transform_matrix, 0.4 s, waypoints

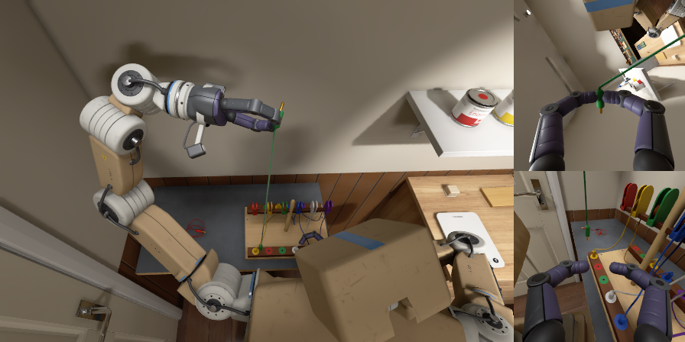R 227 90 158, 14 95 -30, 99 -14 0, 27, tips 0 -22 130, 0 22 130. L 225 187 719, -7 -99 -9, 51 4 -86, 4, tips 0 12 128, 0 -9 129. Base. Camera -75 182 1012, 57 9 -82, 15 -99 0
right matrix: 0.040 0.990 0.138 0.227 0.293 -0.144 0.945 0.090 0.955 0.002 -0.295 0.158; gripper: 0.027; thumb: 0.000 -0.022 0.130; index: 0.000 0.022 0.130
left matrix: -0.859 0.508 -0.068 0.225 0.103 0.040 -0.994 0.187 -0.502 -0.861 -0.086 0.719; gripper: 0.004; thumb: 0.000 0.012 0.128; index: 0.000 -0.009 0.129
base: 0.000 0.000 0.000

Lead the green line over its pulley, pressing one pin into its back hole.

right matrix: 0.040 0.990 0.138 0.227 0.292 -0.144 0.945 0.090 0.955 0.002 -0.295 0.159
left matrix: -0.857 0.511 -0.064 0.225 0.098 0.040 -0.994 0.189 -0.505 -0.859 -0.084 0.719; gripper: 0.000; thumb: 0.000 -0.004 0.117; index: 0.000 0.016 0.110
base: 0.001 0.000 -0.001
